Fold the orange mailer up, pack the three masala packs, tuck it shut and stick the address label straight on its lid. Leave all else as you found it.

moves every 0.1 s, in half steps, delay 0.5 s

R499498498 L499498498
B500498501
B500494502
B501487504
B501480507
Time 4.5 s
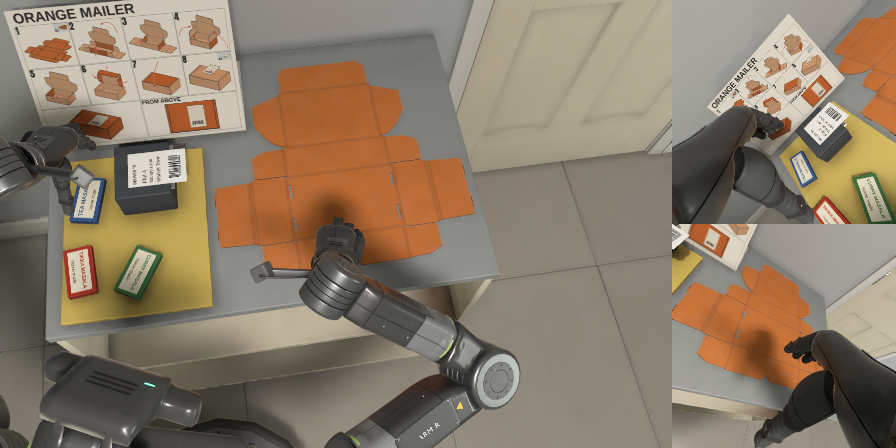C565 R500757347500600500510500599096t515488623i521606624m504606625r487607622l472604602e559752301 L400731376500600500489500401096t515512623i521394624m504394625r487393622l472396602e340735337

B502473510
B502468511
B503462513
B503457515
B503451518
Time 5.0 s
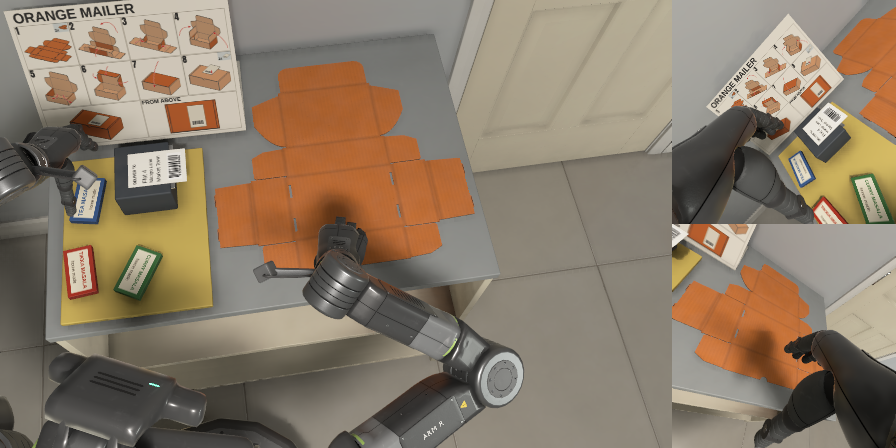C565 R502757348500600500510500600096t515488623i521606624m504606625r487607622l472604602e561752302 L401732375500600500490500400096t515512623i521394624m504394625r487393622l472396602e342735336

B503447519
B504441521
B505439521
B505434523
B505433524
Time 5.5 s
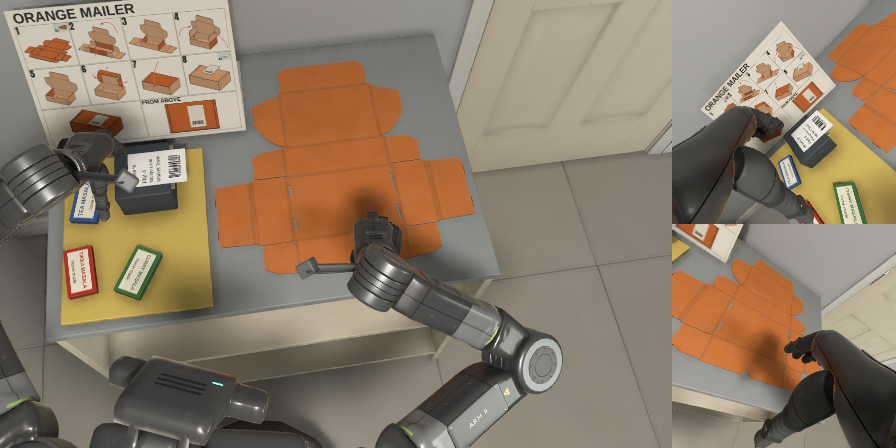C565 R517757350500600500505500600096t515488623i521606624m504606625r487607622l472604602e577752307 L415732373500600500495500400096t515512623i521394624m504394625r487393622l472396602e356735332

B505430525
B505429525
B505428525
B505428525
B506428525
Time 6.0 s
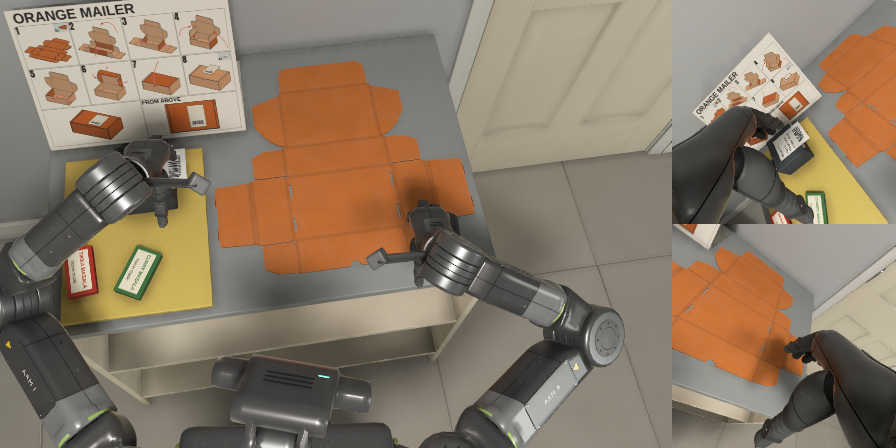C565 R541757356500600500497500600096t515488623i521606624m504606625r487607622l472604602e603752317 L438732371500600500503500400096t515512623i521394624m504394625r487393622l472396602e381735325

B506430525
B505431524
B504433524
B505435523
B505439522
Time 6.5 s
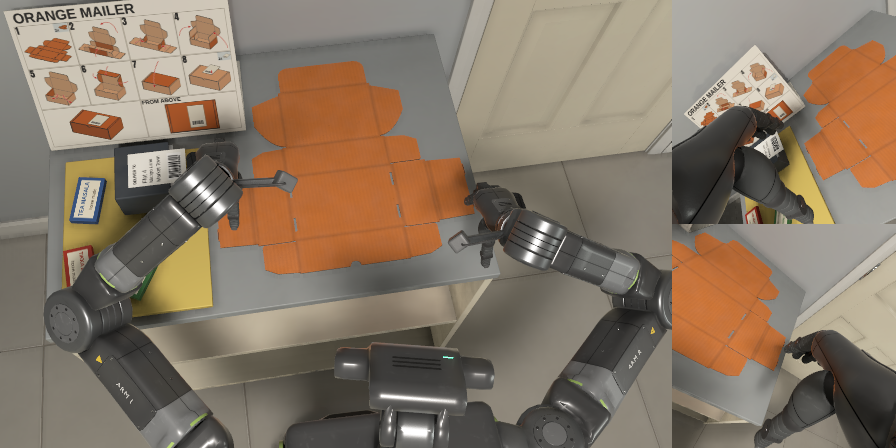C565 R569757365500600500488500599096t515488623i521606624m504606625r487607622l472604602e634752332 L464731370500600500512500401096t515512623i521394624m504394625r487393622l472396602e412735319

B504443520
B503448518
B503452517
B503457515
B503463513
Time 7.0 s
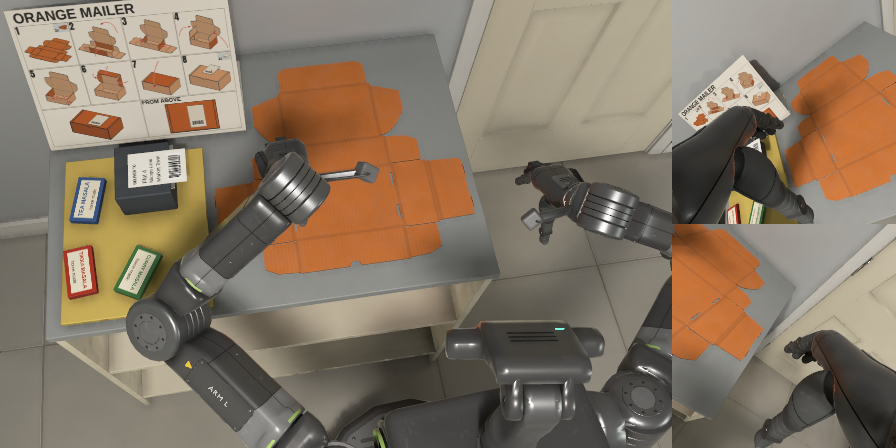C565 R594757376500600500479500598096t515488623i521606624m504606625r487607622l472604602e661752349 L489731372500600500521500402096t515512623i521394624m504394625r487393622l472396602e441735316

B502469510
B501475509
B501482507
B501489504
B500495501
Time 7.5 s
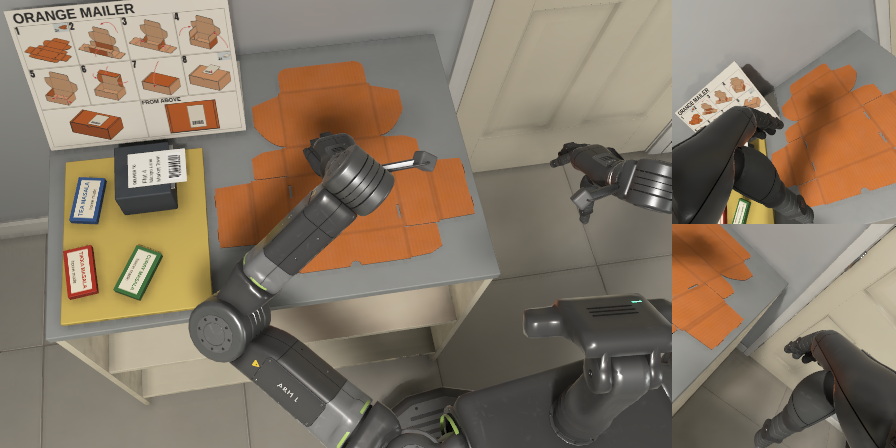C565 R611757385500600500473500596096t515488623i521606624m504606625r487607622l472604602e681752363 L507731374500600500527500404096t515512623i521394624m504394625r487393622l472396602e464735316

hold
hold
hold
hold
hold
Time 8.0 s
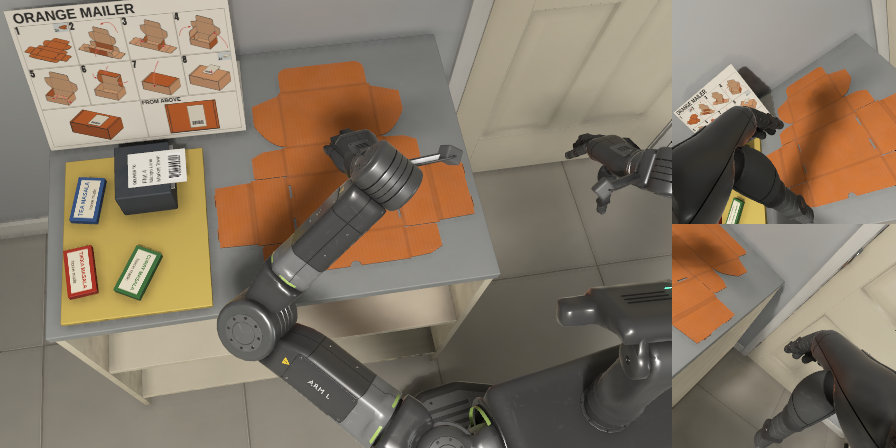C565 R618757389500600500470500596096t515488623i521606624m504606625r487607622l472604602e690752370 L514731376500600500529500404096t515512623i521394624m504394625r487393622l472396602e474735316

R499498498
R494500496499500503500
R487502494496502508500
R480506492491504512500e502502499
R473510490489504517500e501498497
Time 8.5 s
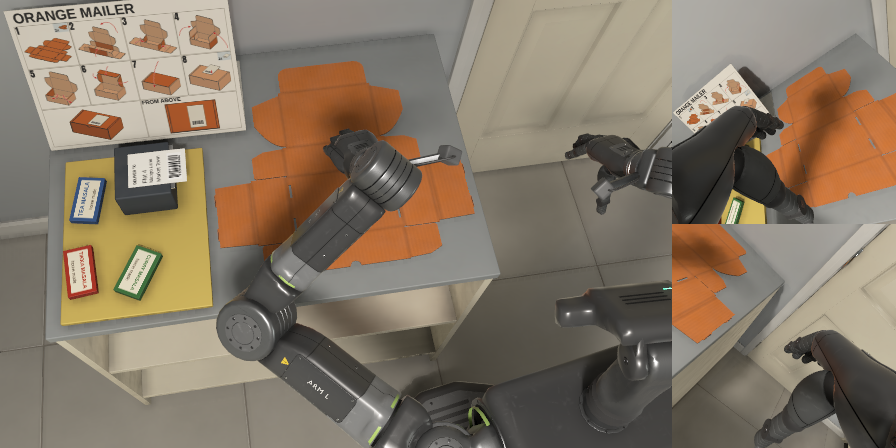C565 R618757389500600500470500596096t515488623i521606624m504606625r487607622l472604602e690752370 L514732376500600500529500404096t515512623i521394624m504394625r487393622l472396602e474735316

R466512487486506520500e504502499
R460514483482508526500e500508500
R452516479477510530500e502510499
R449518476471512532500e501508497
R443516471466514536500e501508497
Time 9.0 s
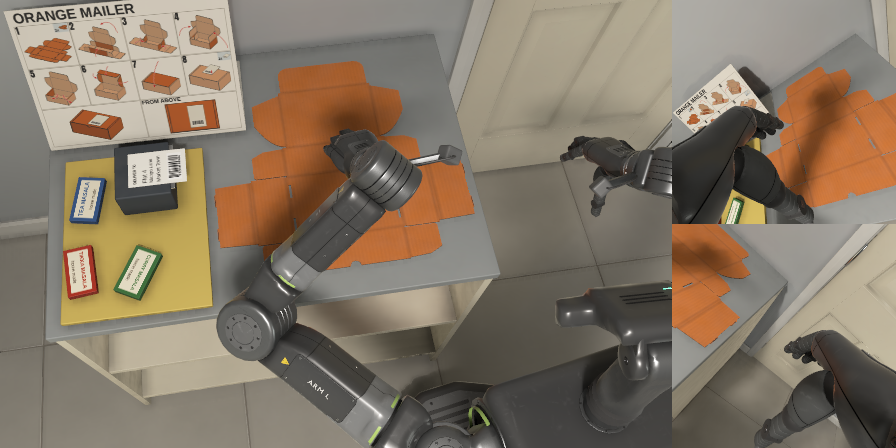C565 R615758388495600496472502596096t515488623i521606624m504606625r487607622l472604602e690753370 L514731376500600500529500404096t515512623i521394624m504394625r487393622l472396602e474734316

R439514467460518538500e501508497
R438512463453522540500e501510497
R435508462445526541500e503510497
R435506462438528541500e503512497
R435500462432532541500e502512495
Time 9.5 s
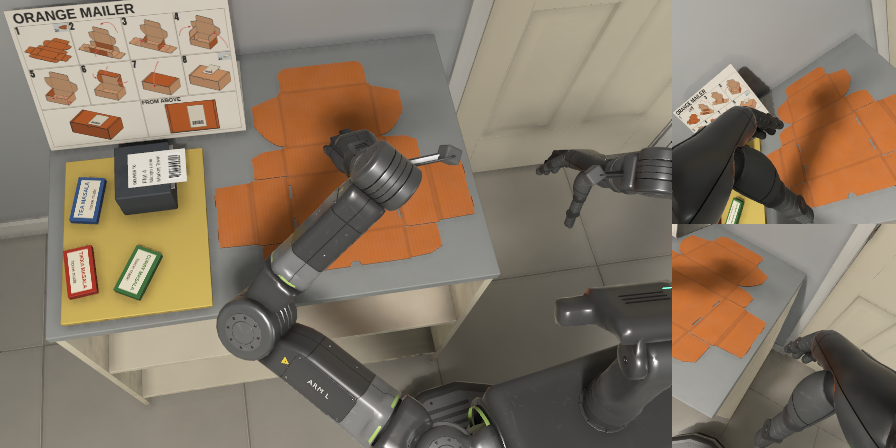C565 R601762382469592476478517596096t515488623i521606624m504606625r487607622l472604602e690754370 L514731376500600500529500404096t515512623i521394624m504394625r487393622l472396602e474734316

R438496463423536540500e502514495
R439492467415540537500e502514495
R444488473408544535500e502514495
R447486483401546531500e502514495
R453486493392548530500e504516494
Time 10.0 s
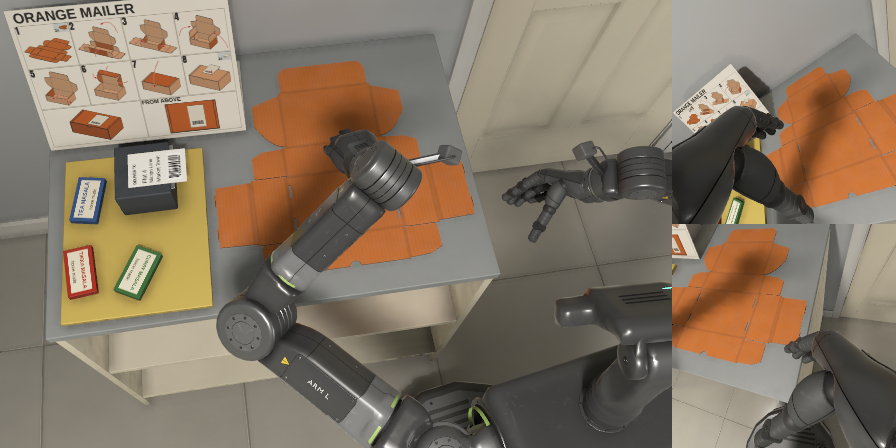C565 R586764373439563453486550585096t515488623i521606624m504606625r487607622l472604602e690756369 L514732376500600500529500404096t515512623i521394624m504394625r487393622l472396602e474735316

R457486505386548526500e502516495
R463492515381550523500e502518493
R468496529376550521500e502512495
R464476543376546527500e492514501
R456438567378542539500e473512514
